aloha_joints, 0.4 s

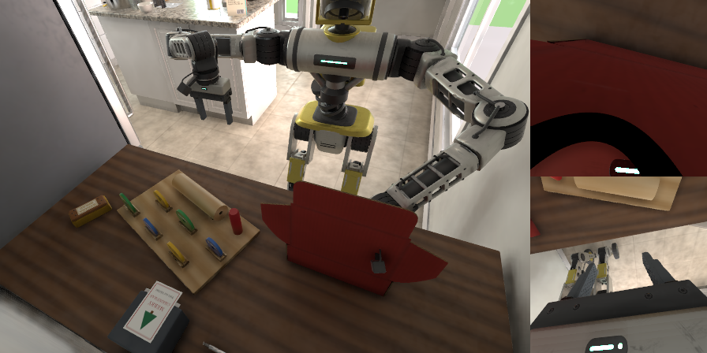R joints 92 78 -72 129 -76 106 -127, 310 -300 1053, 0 0 -100, 0 -100 0, 80. L joints 90 34 -115 80 95 -66 43, 506 199 837, 0 0 -100, -5 -100 0, 60. Torso joints 416. Base. Camera 914 131 1519, -64 -30 -71, -37 93 -6
[1.579, 0.587, -2.011, 1.399, 1.661, -1.144, 0.744, 0.54, 1.614, 1.363, -1.250, 2.255, -1.324, 1.842, -2.215, 0.73, 0.416, 0.000, 0.000, 0.000]

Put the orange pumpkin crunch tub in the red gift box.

[1.561, 0.581, -2.012, 1.387, 1.650, -1.130, 0.744, 0.52, 1.613, 1.363, -1.250, 2.255, -1.324, 1.842, -2.215, 0.73, 0.416, 0.000, 0.000, 0.000]
